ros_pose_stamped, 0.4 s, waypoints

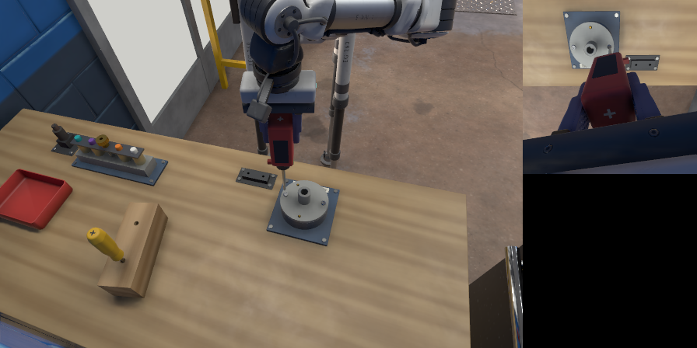R 678 17 251, 0 0 -100, 5 -100 0, 42. Base. Camera 1073 80 681, -57 -16 -80, -14 99 -10
pose: {position: {x: 0.6781, y: 0.0172, z: 0.2514}, orientation: {x: 1.000, y: 0.023, z: 0.002, w: 0.001}}
gripper: {position: 0.0418}
base: {forward: 0.0000, left: 0.0000, turn_left: 0.000}

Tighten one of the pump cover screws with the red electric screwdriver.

pose: {position: {x: 0.6781, y: 0.0172, z: 0.2434}, orientation: {x: 1.000, y: 0.022, z: 0.000, w: -0.006}}
gripper: {position: 0.0291}
base: {forward: -0.0002, left: -0.0004, turn_left: 0.000}
